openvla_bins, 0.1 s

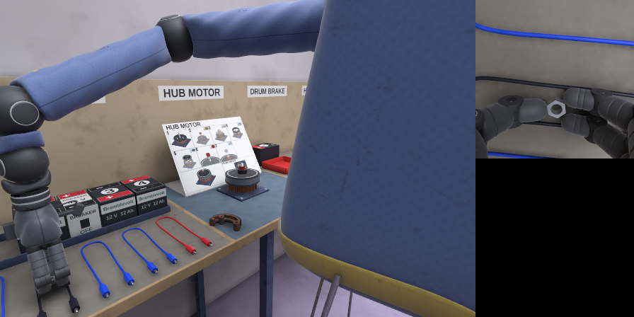R -398 262 546, 1 97 25, 71 17 -69, 16, tips 0 -20 159, 15 18 160, -15 18 160. Base. Camera 386, -2 -97 -25

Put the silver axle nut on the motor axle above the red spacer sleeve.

128 128 128 128 128 128 14 128 128 128 128 127 128 128 127 128 128 128 128
